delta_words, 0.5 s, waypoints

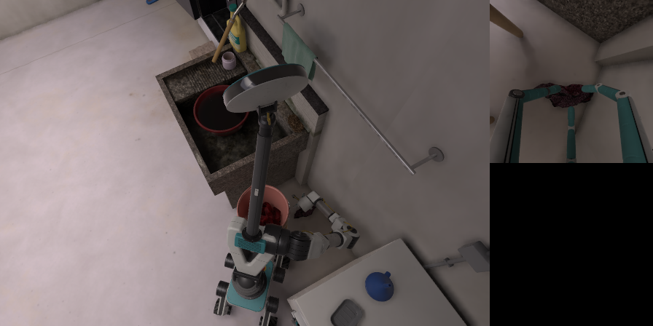R 243 2057 636, 6 94 34, 92 -18 35, 50, tips 0 -31 200, 27 16 199, -27 15 200. Base. Camera 2230, -8 90 42, 100 9 0

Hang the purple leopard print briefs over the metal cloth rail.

R left 7 down 25 near 13 tipnear 4 tipleft 1 close 19t500507498i494497498m507497498 B500500500
